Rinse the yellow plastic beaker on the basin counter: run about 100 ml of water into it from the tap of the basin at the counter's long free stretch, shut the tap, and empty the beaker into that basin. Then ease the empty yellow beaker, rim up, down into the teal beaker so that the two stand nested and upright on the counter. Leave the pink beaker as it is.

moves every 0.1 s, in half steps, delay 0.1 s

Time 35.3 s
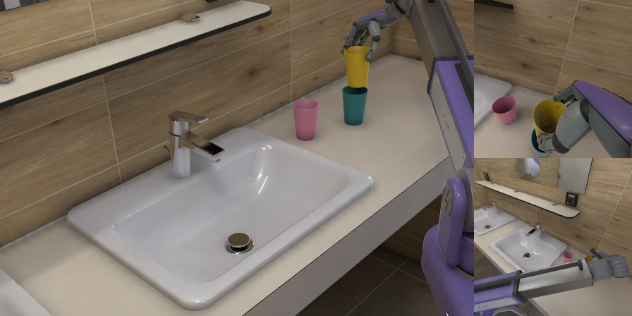C529 R576638647466589468434502575063t515510623i521590623m504587624r488582620l472583606e613602620

hold
R498498497
R497496495
R494496494
R497498495500498500500
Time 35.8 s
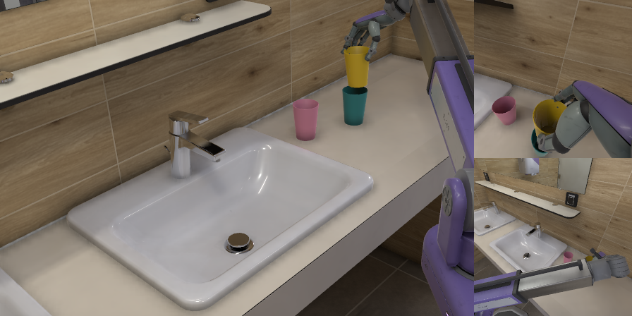C529 R576638646467589468434502575063t515510623i521590623m504587624r488582620l472583606e613602619

R498498497
hold
hold
R498514497498500504500
R498532497
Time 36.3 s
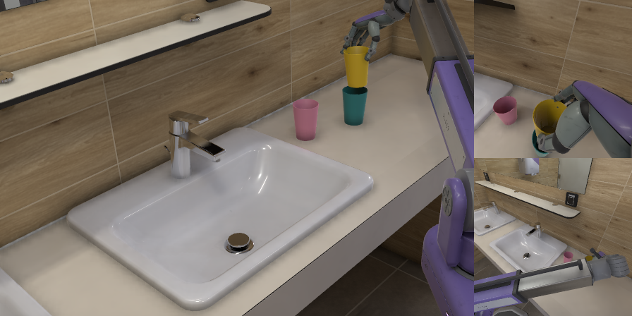C529 R576639646466588467433502575063t515510623i521590623m504587624r488582620l472583606e613603620

R499552498498500504500
R499560498
R498560497
R498550497
R499536498
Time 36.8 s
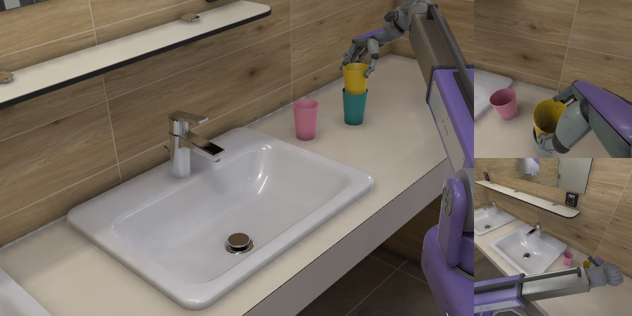C529 R576653646464587466433502575063t515510623i521590623m504587624r488582620l472583606e614615620

R499524498
R499516498
R499514498
R499508498
hold
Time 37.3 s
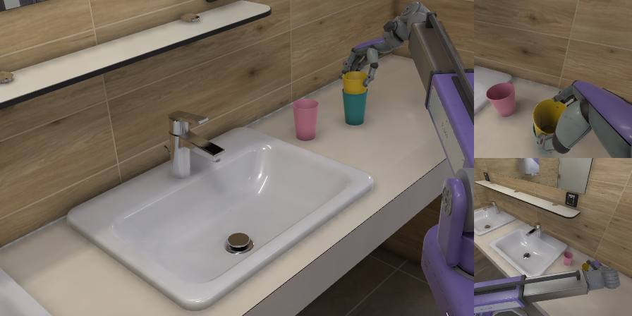C529 R576657646464587466433501575063t515510623i521590623m505587624r488582620l472583606e614619620

R499504498
hold
hold
hold
hold
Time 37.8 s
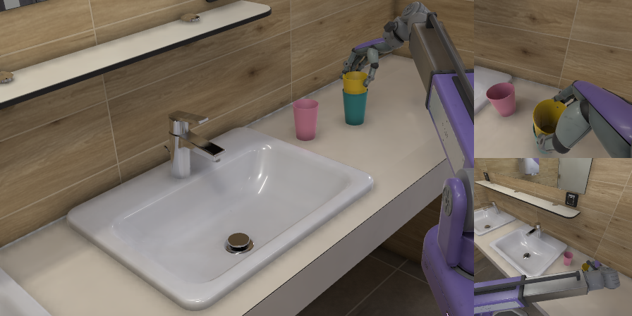C529 R576657646464587467433501575063t515510623i521590623m505587624r488582620l472583606e614619620

hold
R499498498500500500500
hold
hold
R499500498
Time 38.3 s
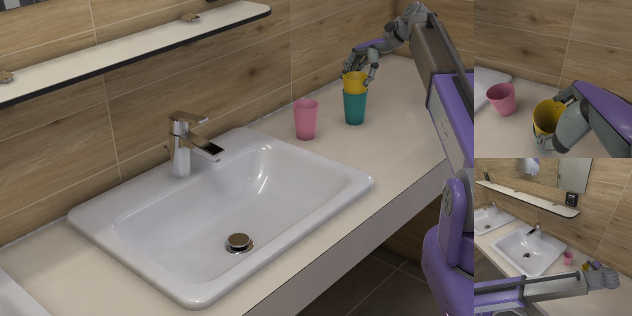C529 R576657646464587467433501575063t515510623i521590623m505587624r488582620l472583606e614619619

R499498498
hold
hold
hold
Rt502529493i499486501m501488498
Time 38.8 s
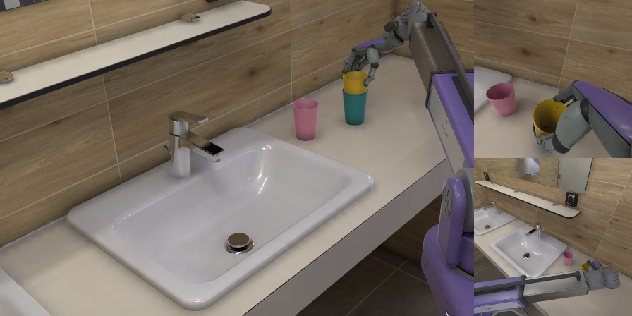C529 R576657646464587467433501575063t515510623i521590623m505587624r488582620l472583606e614619619

Rt500509500i500496501m500496500
Rt500499500i500501500m500501500r500501500
Rl500501500
Rt500501500i500501500m500501500r500502500l500502500
Rt500501500i500501500m500501500r500502500
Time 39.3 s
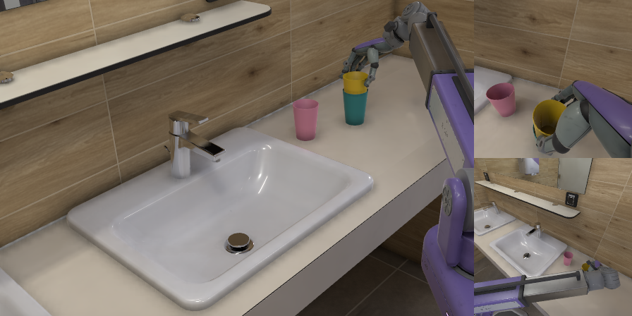C529 R576657646464587467433501575068t515507623i522592622m504589624r488583620l472584606e614619619

Rt500498500i500503499m500504500r500504500l500503499
Rt501492499i499507498m500507499r500509500l500506498
Rt501490499i499509498r500511500l500507498
Rt500494500i500504499r500508500l500507497
R499496498t500498500r500505500l500505498
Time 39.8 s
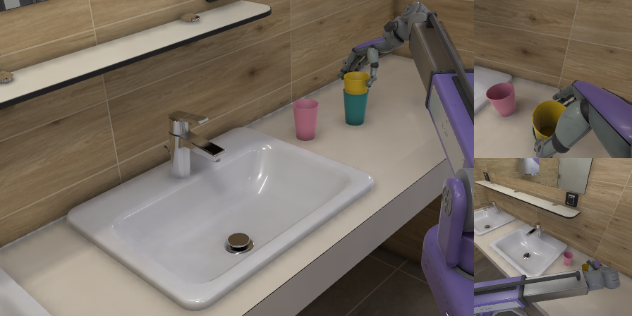C529 R576657646464587467433501575084t515499622i521600620m504596623r487595620l472592603e614619619

R499484498499500498500t500497500i500502499m500504500r500505500l500506497
R503468501t500495500i500504499m500505500r500506500l500505497
R505442504i500503499l500504498
R510422508i500501500
R513412511i500498501
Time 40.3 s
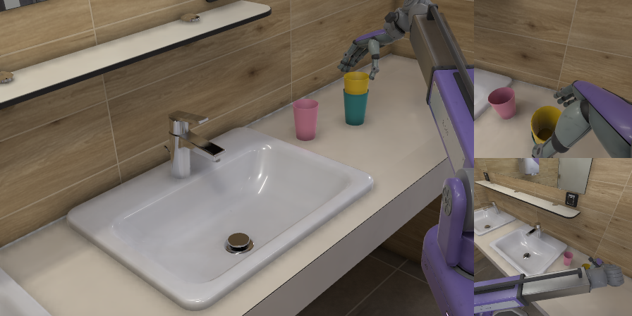C529 R577647647465587466433502575093t515494622i521603619m504601623r487601620l472599600e615610621

R517414513
R516428511
R511446507i500499500
R505470504
R500488500
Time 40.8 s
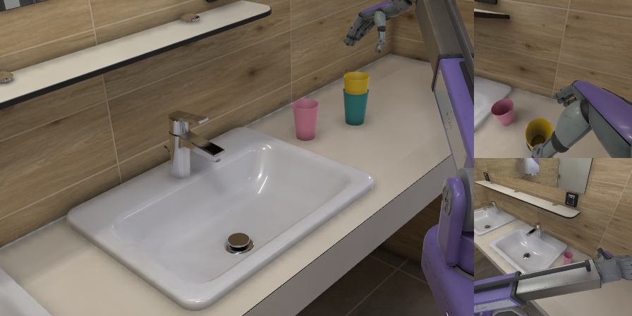C529 R581631650465587466433502575092t515494622i521600620m504601623r487601620l472599600e618596624

hold
hold
hold
hold
hold
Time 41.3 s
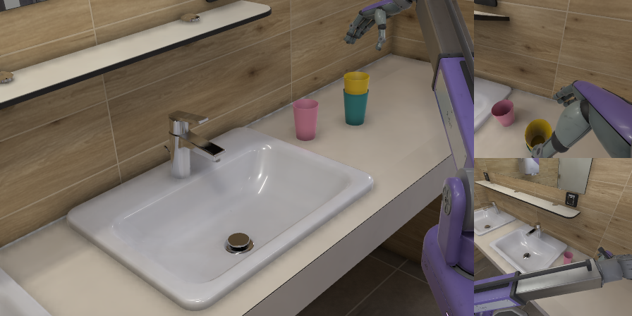C529 R581631650465587466433502575092t515494622i521600620m504601623r487601620l472599600e618596624

hold
hold
hold
hold
hold
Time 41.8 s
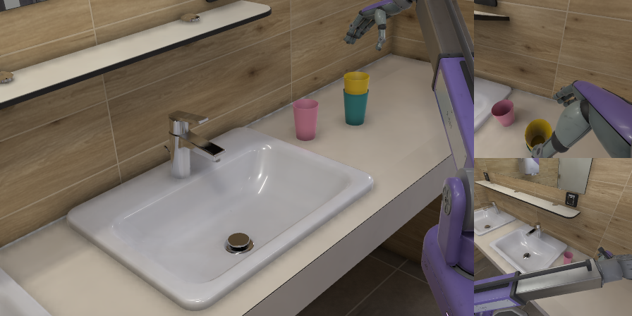C529 R581631650465587466433502575092t515494622i521600620m504601623r487601620l472599600e618596624

hold
hold
hold
hold
hold
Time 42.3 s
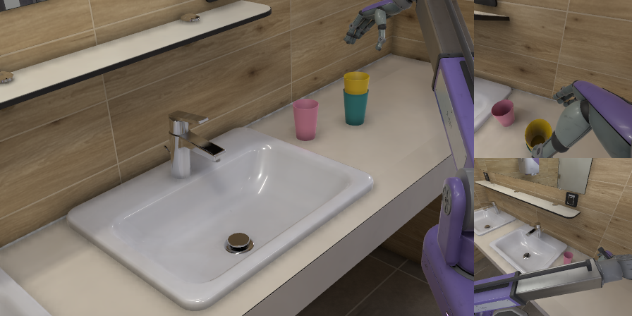C529 R581631650465587466433502575092t515494622i521600620m504601623r487601620l472599600e618596624

done
